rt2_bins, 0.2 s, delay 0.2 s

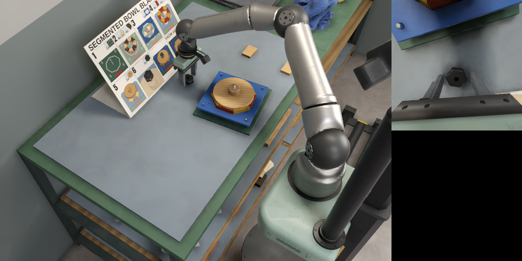R 623 -168 36, 0 0 -100, 6 100 0, 58. Camera -18 739 1162, 34 -50 -80, -84 -55 -1

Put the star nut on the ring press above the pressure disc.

0 128 128 127 128 128 128 120
